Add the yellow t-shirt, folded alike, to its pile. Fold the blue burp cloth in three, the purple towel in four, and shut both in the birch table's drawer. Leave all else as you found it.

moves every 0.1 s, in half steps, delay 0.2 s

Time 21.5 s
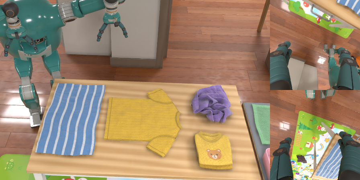C543 R361761600501600500594500533126t500425646i512574647m488574647e290724593 L475760630499600500406499467126t500575645i512426647m488426647e481735697

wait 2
B501502499
B502505498
B503507498
B504509497
B506511496
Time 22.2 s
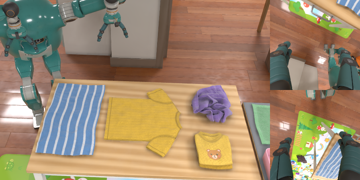C543 R362761600501600500595500533126t500425646i512574647m488574647e290724593 L476760630500600500406500467126t500575645i512426647m488426647e482735696

B507513496
B507515495
B508517494
B509519493
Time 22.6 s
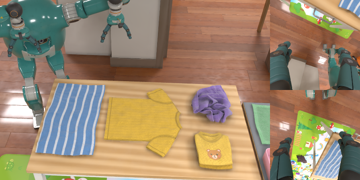C543 R367761599501600500595500532126t500425646i512574647m488574647e294724592 L481760627500600500405500468126t500575645i512426647m488426647e487735694

B510521493
B511523492
B512525492
B513527491
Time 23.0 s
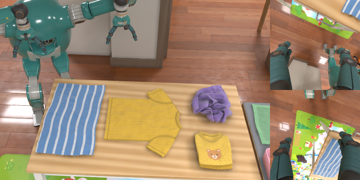C543 R374761598501600500596500530126t500425646i512574647m488574647e301724592 L489760623500600500405500470126t500575645i512426647m488426647e496735690

B514528491
B514529490
B515530490
B516532489
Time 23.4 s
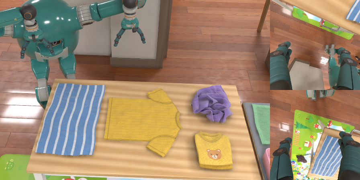C543 R384761595501600500596500527126t500425646i512574647m488574647e311724592 L500760617500600500404500473126t500575645i512426647m488426647e509735684

B516534488
B517535488
B517535488
B518536488
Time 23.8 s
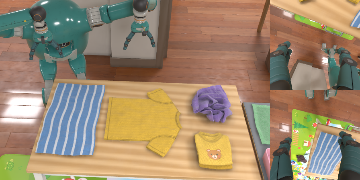C543 R396761592501600500597500523126t500425646i512574647m488574647e323724591 L512760610500600500403500476126t500575645i512426647m488426647e523735677

B518537487
B519539487
B519539487
B519539487
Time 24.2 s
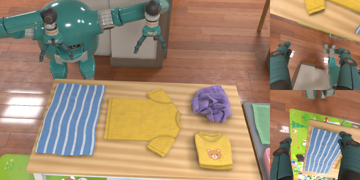C543 R409761587501600500598500520126t500425646i512574647m488574647e336724590 L526760601500600500402500480126t500575645i512426647m488426647e540735667

B519539486
B519539486
B519540487
B520540487
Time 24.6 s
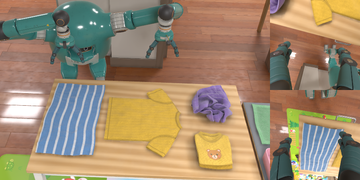C543 R424761582500600499599500516126t500425646i512574647m488574647e350724588 L541760591499600500401499484126t500575645i512426647m488426647e557735657

B520540487
B519539486
B519539486
B519538487
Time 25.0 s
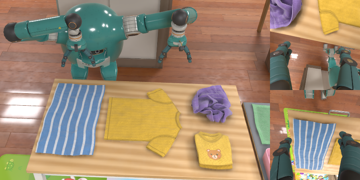C543 R438761576500600499599500512126t500425646i512574647m488574647e365724585 L556760580500600500401500488126t500575645i512426647m488426647e574735645

B518538488
B518537488
B517535488
B517534488
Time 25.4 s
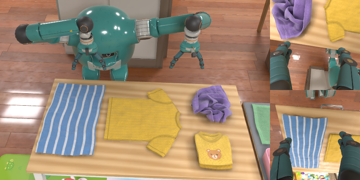C543 R451761570500600500600500508126t500425646i512574647m488574647e378724581 L569760570499600500400499492126t500575645i512426647m488426647e590735634

B517534488
B516533489
B515532489
B514530490
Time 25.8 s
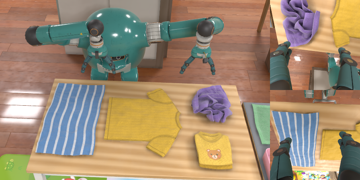C543 R463761564500600499600500504126t500425646i512574647m488574647e391724578 L580760559499600500400499496126t500575645i512426647m488426647e604735622

B514528490
B513527491
B512525491
B512524492
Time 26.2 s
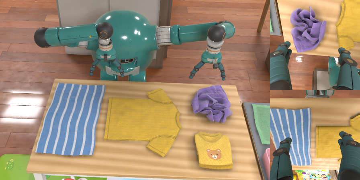C543 R473761559500600499600500501126t500425646i512574647m488574647e401724575 L590760550499600500400499499126t500575645i512426647m488426647e616735612

B511522493
B510520493
B508518494
B507516495
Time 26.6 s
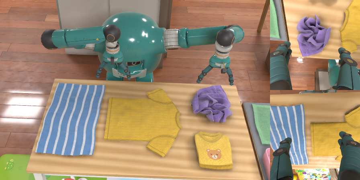C543 R481761554500600499600500498126t500425646i512574647m488574647e410724572 L598760543499600500400499501126t500575645i512426647m488426647e625735604

B507514495
B506511496
B505509497
B503507497
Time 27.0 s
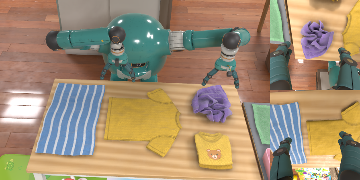C543 R485761551500600499600500497126t500425646i512574647m488574647e415724570 L602760538499600500400499503126t500575645i512426647m488426647e631735598

B502506498
hold
hold
hold
